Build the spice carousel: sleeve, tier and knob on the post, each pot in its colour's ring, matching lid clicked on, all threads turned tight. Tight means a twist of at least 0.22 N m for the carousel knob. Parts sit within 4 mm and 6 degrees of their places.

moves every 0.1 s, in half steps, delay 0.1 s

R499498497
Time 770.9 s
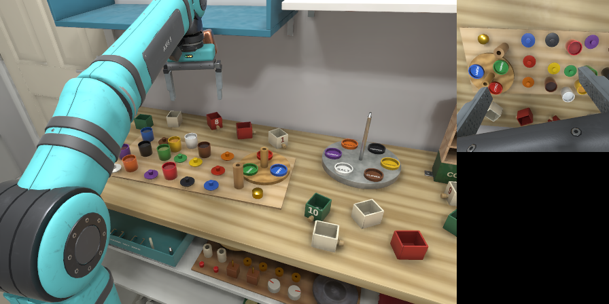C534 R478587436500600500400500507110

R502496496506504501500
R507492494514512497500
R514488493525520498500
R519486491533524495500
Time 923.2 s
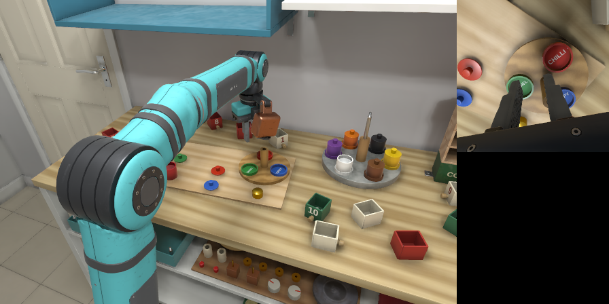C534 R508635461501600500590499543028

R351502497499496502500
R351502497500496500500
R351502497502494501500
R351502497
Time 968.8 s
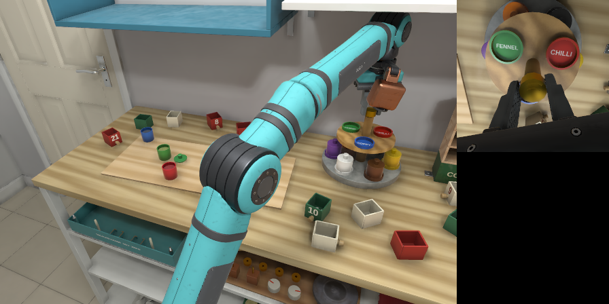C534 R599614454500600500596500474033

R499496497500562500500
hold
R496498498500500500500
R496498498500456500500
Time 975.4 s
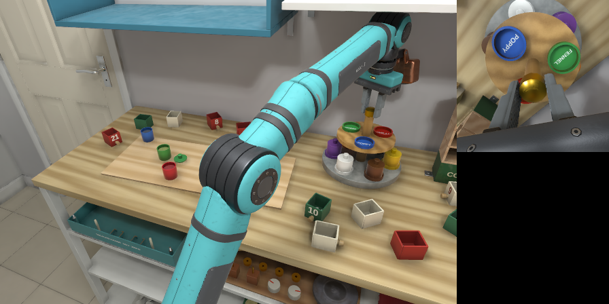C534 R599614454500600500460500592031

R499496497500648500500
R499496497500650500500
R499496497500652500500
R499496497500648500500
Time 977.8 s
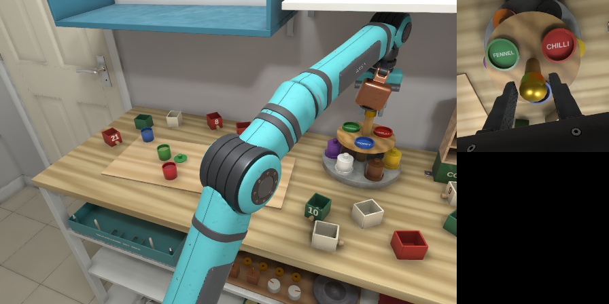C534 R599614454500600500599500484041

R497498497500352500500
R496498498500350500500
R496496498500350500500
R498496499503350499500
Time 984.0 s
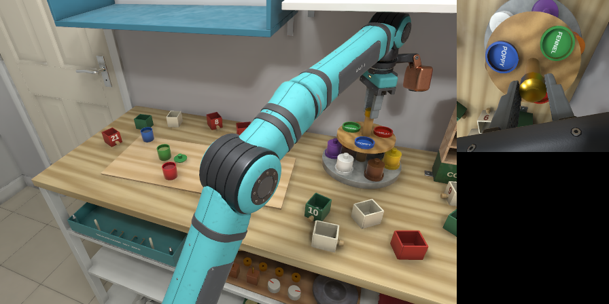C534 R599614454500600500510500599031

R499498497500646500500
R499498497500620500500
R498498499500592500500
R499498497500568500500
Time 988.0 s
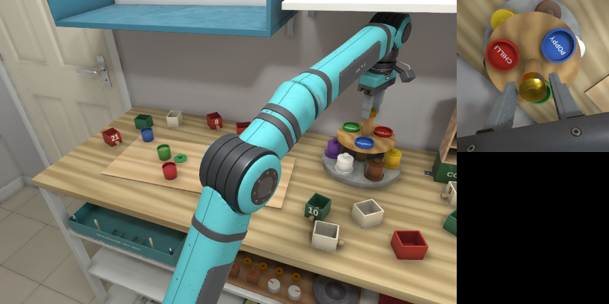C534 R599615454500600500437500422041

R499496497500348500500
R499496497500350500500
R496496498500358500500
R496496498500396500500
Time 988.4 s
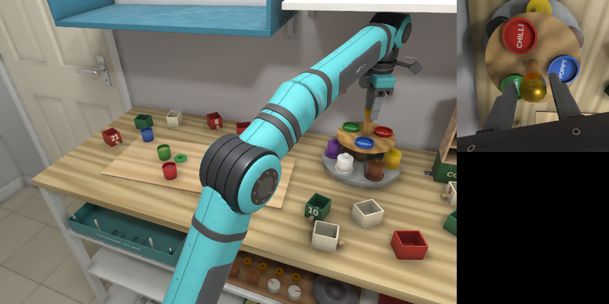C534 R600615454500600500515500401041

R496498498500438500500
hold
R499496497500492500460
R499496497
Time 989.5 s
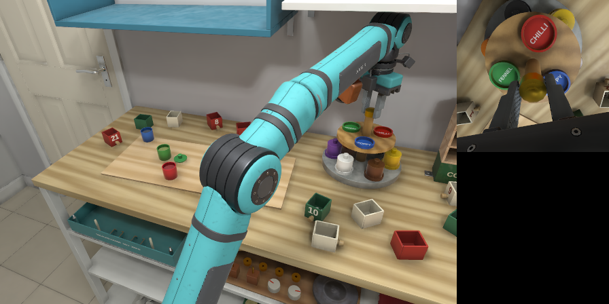C534 R599615454500600500548500412031

R498496499500628500500
R498496499500644500500
R499496497500650500500
R499496497500646500500
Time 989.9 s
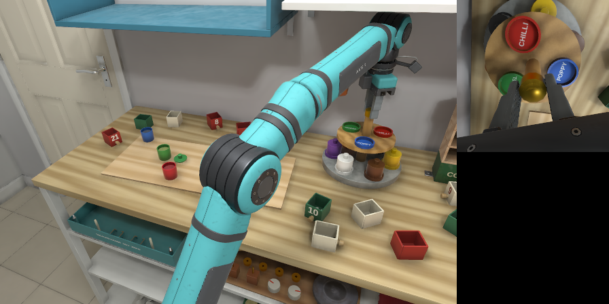C534 R599615454500600500485500401031

R499496497500622500500
R498496499500592500500
R498496499500570500500
R498496499500558500500
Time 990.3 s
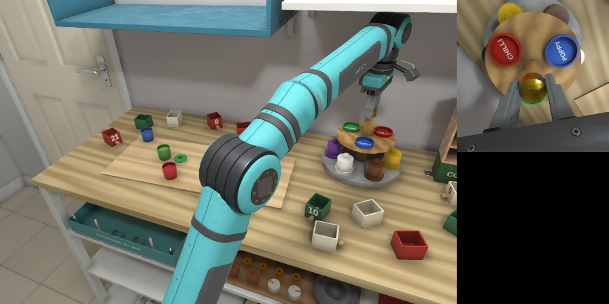C534 R599615454500600500429500429031

R498496499500554500500
R498496499500556500500
R498496499500582500500
R498496499500606500500
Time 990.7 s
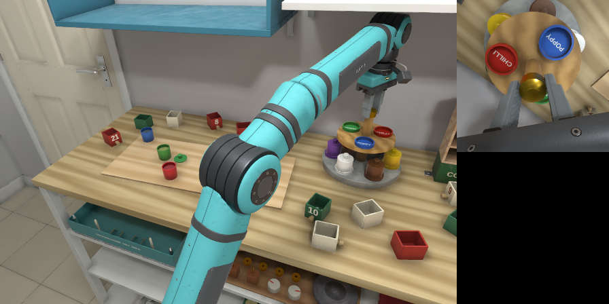C534 R599615454500600500411500454031

R498496499500604500500
R498496499500586500500
R498496499500566500500
R498496499500556500500
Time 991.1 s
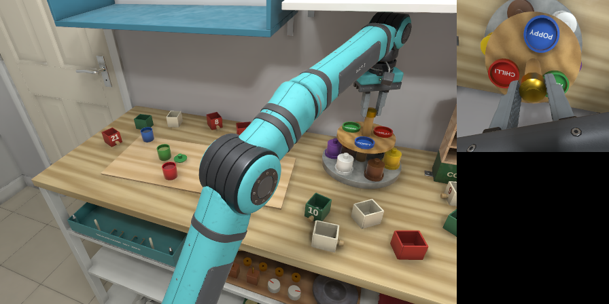C534 R599615454500600500400500504031

R498496499500554500500
R498496499500558500500
R498496499500582500500
R498496499500610500500
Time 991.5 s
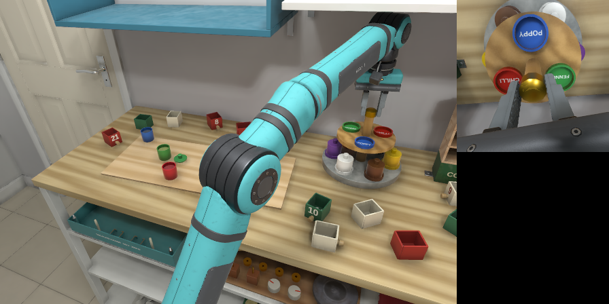C534 R599615454500600500406500534031

R498496499500634500500
R498496499500646500500
R498496499500650500500
R498496499500646500500
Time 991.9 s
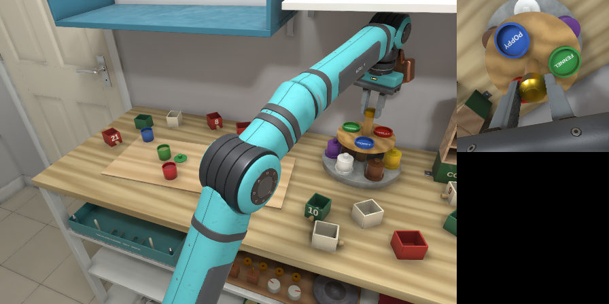C534 R599615454500600500450500587031

R498496499500622500500
R498496499500592500500
R499496497500570500500
R499496497500558500500
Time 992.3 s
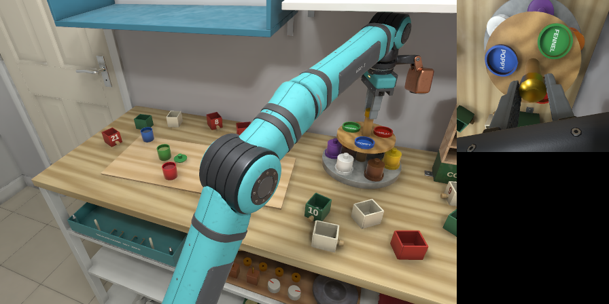C534 R599615454500600500511500599031

R499496497500554500500
R499496497500558500500
R498496499500582500500
R498496499500610500500
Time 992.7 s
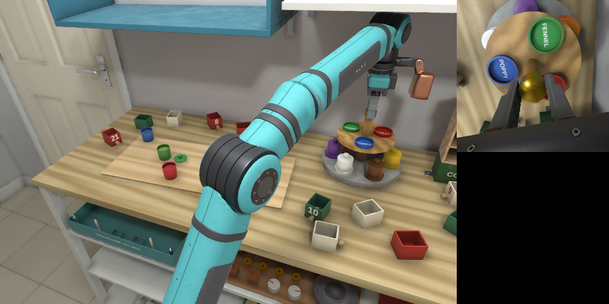C534 R599615454500600500541500591031

R498496499500634500500
R499496497500646500500
R499496497500650500500
R499496497500646500500
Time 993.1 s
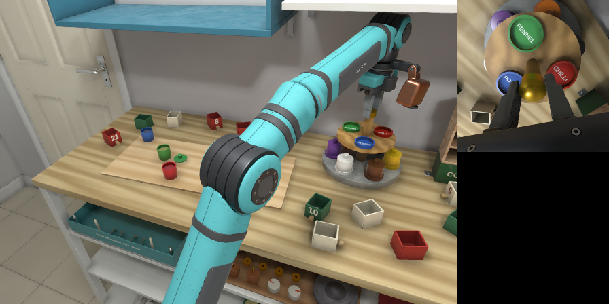C534 R599615454500600500590500543031

R499496497500622500500
R499496497500594500500
R499496497500570500500
R499496497500558500500
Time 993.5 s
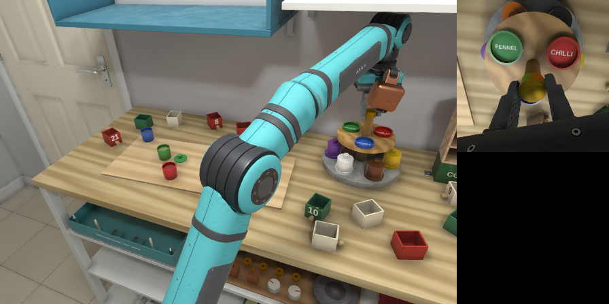C534 R599615454500600500598500481031

R499496497500554500500
R499496497500550500510
R499496497500536500500
hold
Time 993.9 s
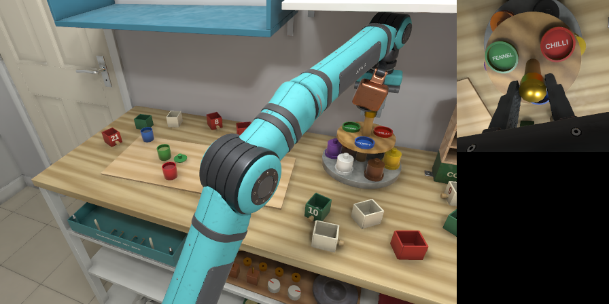C534 R600615454500600500589500454041

hold
R496496498500496500500
R496496498500456500500
R496496498500410500500
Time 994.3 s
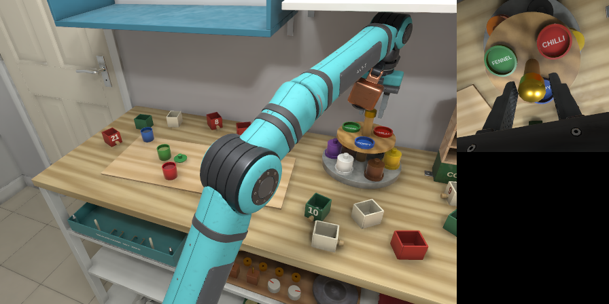C534 R600615454500600500587500451041

R498496499501374498500
R498496499501358498500
R496496498501352498500
R497498497500350500500
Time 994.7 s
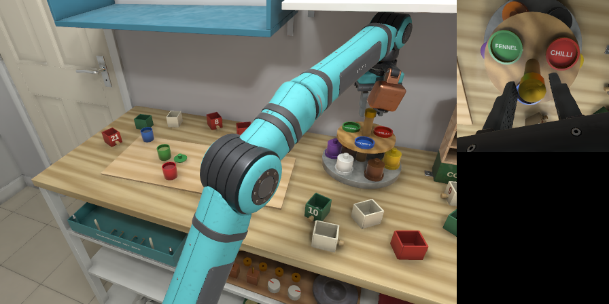C534 R600615454500600500599500513041

R497498497500350500500
R499496497500350500500
R498496499501350498500
R498496499501348498500
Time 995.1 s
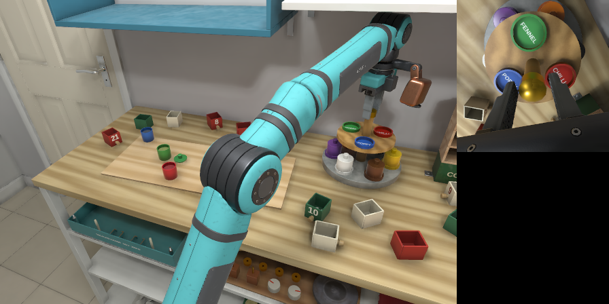C534 R600615454500600500558500581041

R496496498501348498500
R497496497500348500500
R497496497500350500500
R499496497500350500500
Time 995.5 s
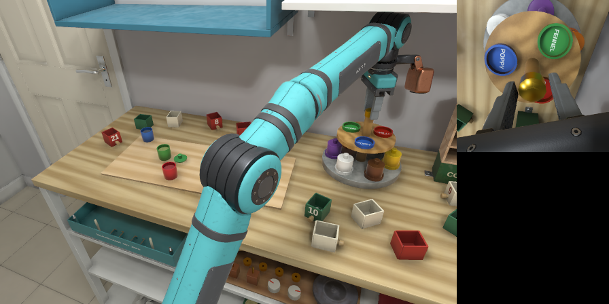C534 R599615454500600500479500598041

R498496499502350501500
R498496499502350501500
R496496498502350501500
R497496497500348500500
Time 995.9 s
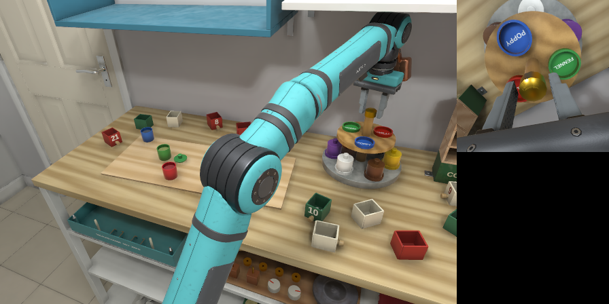C534 R600615454500600500415500552041

R497496497500348500500
R499496497500348500500
R498496499500350500500
R498496499500350500500
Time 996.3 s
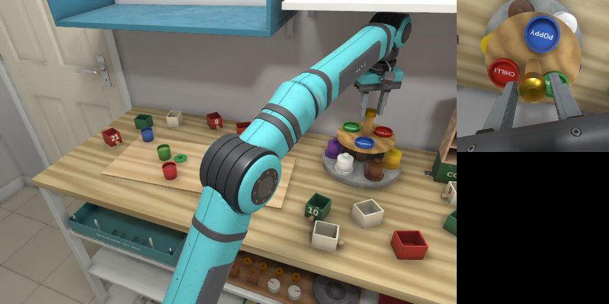C534 R600615454500600500404500472041

R498498499500350500500
R497498497500350500500
R497496497500348500500
R497496497500348500500
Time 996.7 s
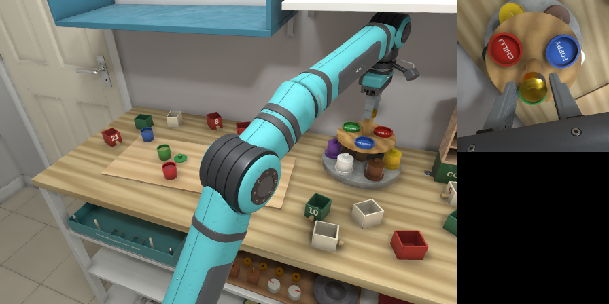C534 R600615454500600500455500411041

R498496499499348502500
R498496499499356502500
R498496499500396500500
R499496497500440500500
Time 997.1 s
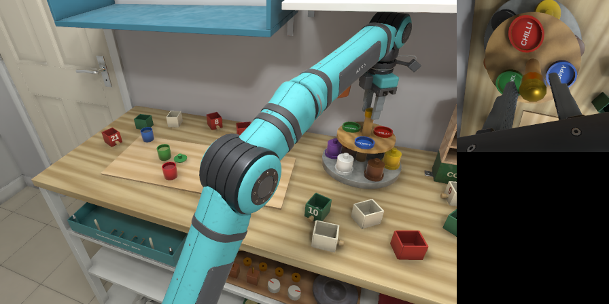C534 R600615454500600500533500406041

R497496497
R497498497500492500460
hold
hold
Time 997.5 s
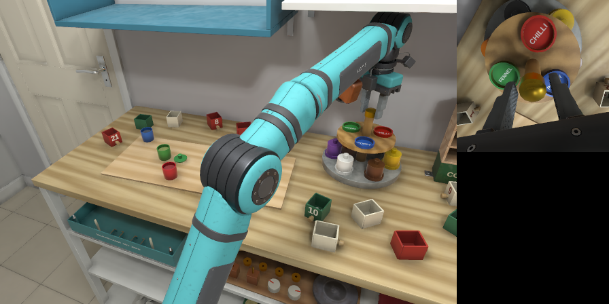C534 R600615454500600500549500413031

hold
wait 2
R498496499500546500500
R498496499500592500500
R498496499500628500500
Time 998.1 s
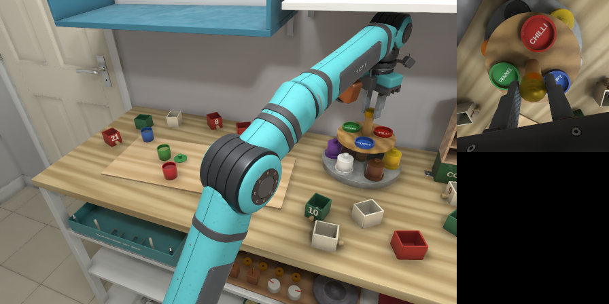C534 R600615454500600500539500408031

R498496499500642500500
R498496499500648500500
R498496499500650500500
R498496499500650500500
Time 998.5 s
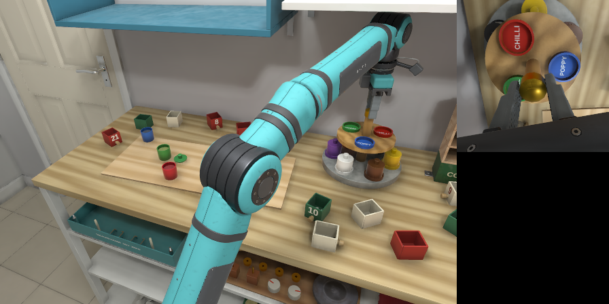C534 R600615454500600500465500406031

R498496499500650500500
R498496499500650500500
R498496499500652500500
R498496499500652500500
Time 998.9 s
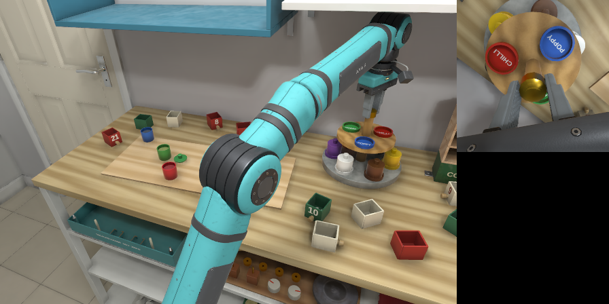C534 R600615454500600500408500462031

R498496499500652500500
R498496499500652500500
R498496499500650500500
R498496499500650500500
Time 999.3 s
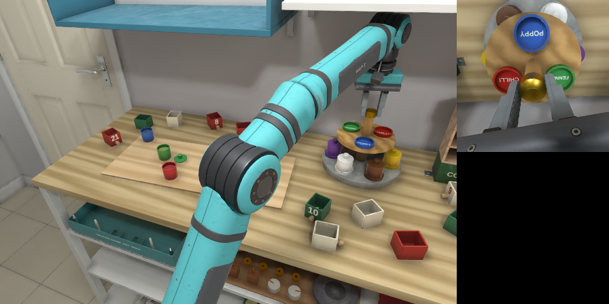C534 R599615454500600500409500542031

R498496499500650500500
R498496499500652500500
R498496499500648500500
R497496497500468500500
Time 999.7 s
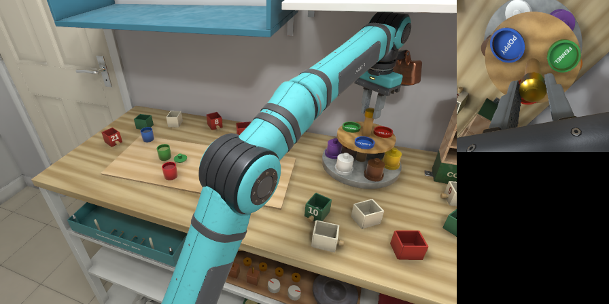C534 R599615454500600500468500595031

R497496497
hold
hold
hold
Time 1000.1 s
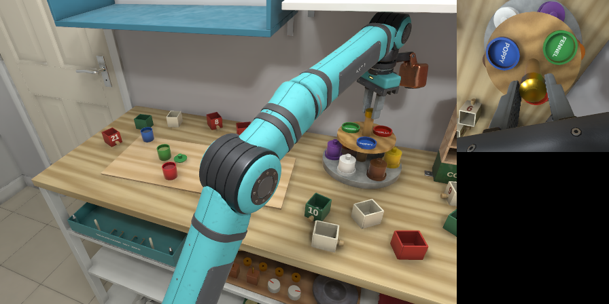C534 R599615454500600500455500589031

hold
hold
hold
R496498498500506500500
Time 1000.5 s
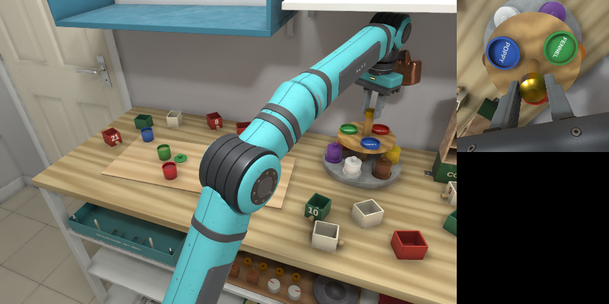C534 R599615454500600500448500586031

R496498498500520500500
R496500498500532500500
R496502498500540500500
R499502497500530500500
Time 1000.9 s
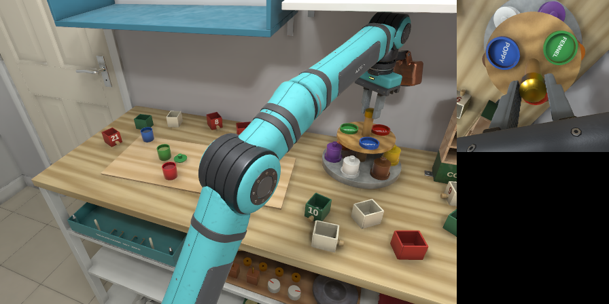C534 R599615454500600500458500591031

hold
hold
hold
hold
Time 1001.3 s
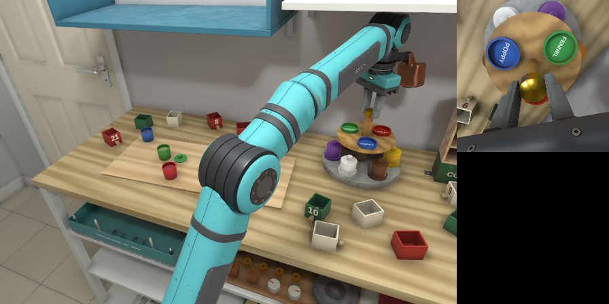C534 R599615454500600500464500593031

hold
hold
R498498499500504500500
R498496499500504500511
hold
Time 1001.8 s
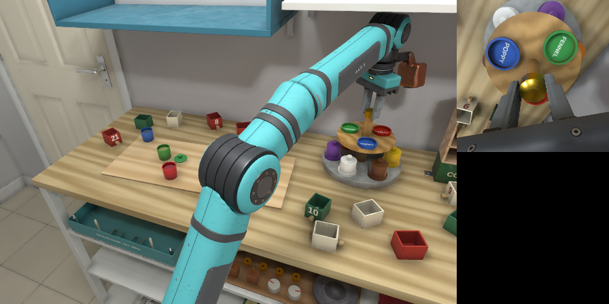C534 R599615454500600500465500594032

hold
R497494497
hold
hold
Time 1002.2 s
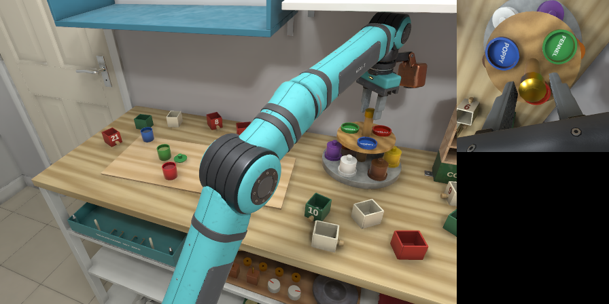C534 R599615454500600500466500594042

hold
R491486496
R480478491
R451484481
R421502470
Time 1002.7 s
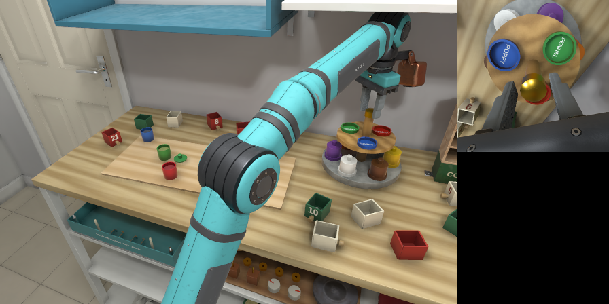C534 R597613453500600500466500594042

R391524464
R373538460500500500514
R362544466
R356544475
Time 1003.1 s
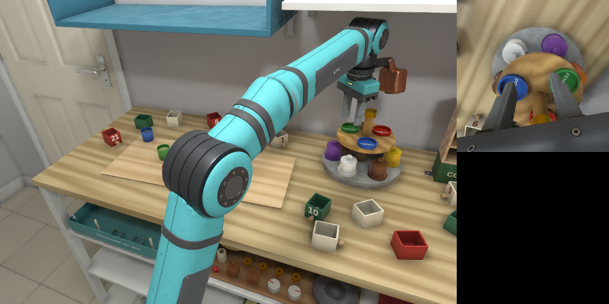C534 R579618448500600500466500594056

R353540482
R351536488
R351534492
R349532496
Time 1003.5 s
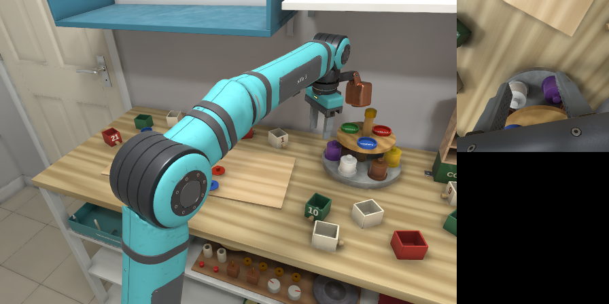C534 R556625446500600500466500594056

R348528498
R346526499
R346522499
R345520500
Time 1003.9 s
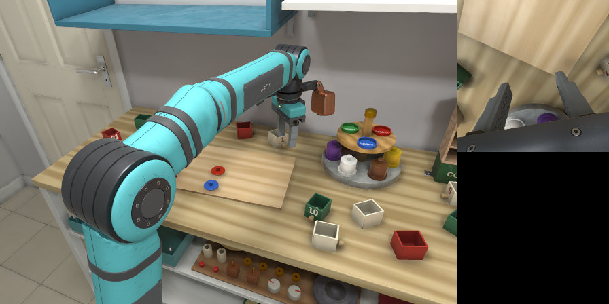C534 R532629446501600500466501594056

R347516501
R346514503
R346512503
R344512502
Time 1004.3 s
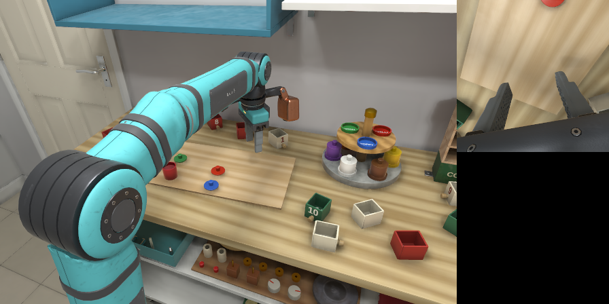C534 R509632446501600500466501594056

R344510502
R344508502
R346508503
R346506503
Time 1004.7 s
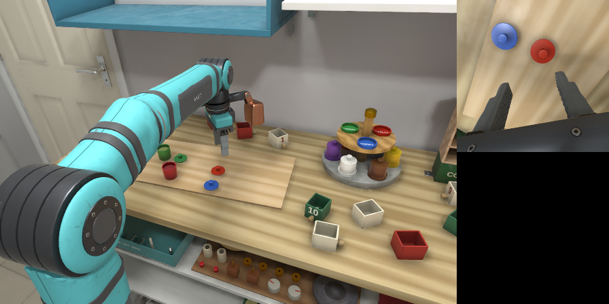C534 R484634447501600500466501594056

R346508503
R347506501
R355514503
R368524502
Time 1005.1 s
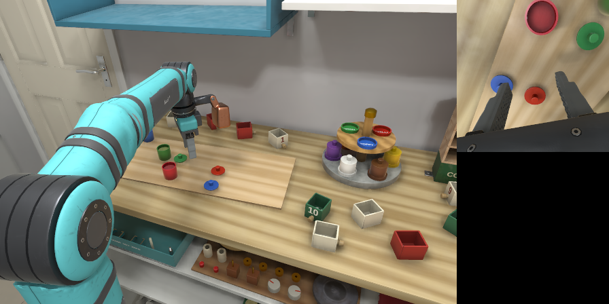C534 R461636448501600500466500594056

R403534502
R438538502
R470530500
hold
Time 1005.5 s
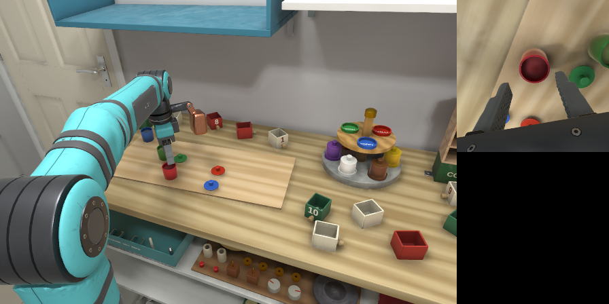C534 R448642448501600500466500594056

hold
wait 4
R503498499
hold
hold
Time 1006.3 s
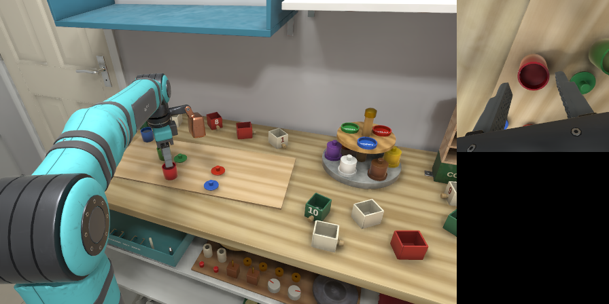C534 R448643448500600500466500594056

hold
R501510498
R500524500
R500540500
